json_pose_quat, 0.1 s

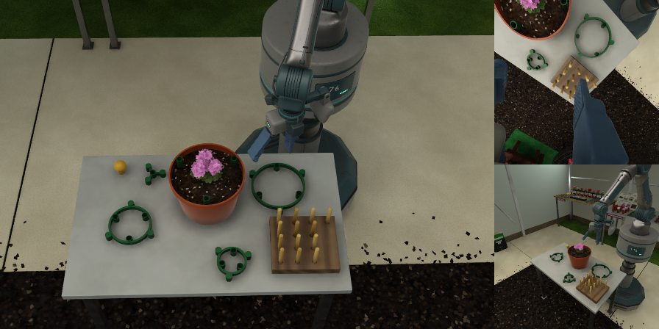R 424 -320 371, 0 0 -100, 0 100 0, 90. Base. Camera 1254 -840 1657, -52 25 -82, 42 91 2
{"arm": {"position": [0.424, -0.320, 0.371], "rotation": [0.001, 0.000, -1.000, -0.001], "gripper": 0.090}, "base": [0.000, 0.000, 0.000]}

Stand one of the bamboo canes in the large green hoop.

{"arm": {"position": [0.424, -0.320, 0.349], "rotation": [0.001, 0.000, -1.000, 0.000]}}
